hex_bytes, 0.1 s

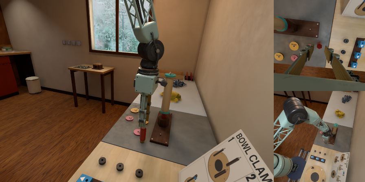R 57 372 570, 0 100 0, -33 0 -94, 52. Base. Camera 516, 2 36 93, 100 -5 0

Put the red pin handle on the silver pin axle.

7FB7FC8A68008017F2B44800800800
